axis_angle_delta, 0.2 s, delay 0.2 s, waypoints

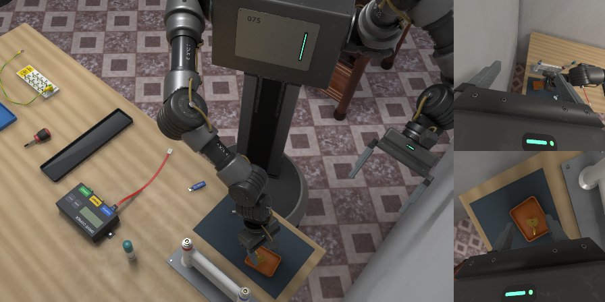R 569 108 51, 19 28 -94, 81 -58 -1, 63. L 541 297 472, 71 -37 -60, -46 -89 0, 110. Camera 1064 74 1270, -55 -11 -83, -25 97 4

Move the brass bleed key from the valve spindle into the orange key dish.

right position: -0.6 -0.5 6.3; gripper: 6.7
left position: 0.0 0.0 0.0
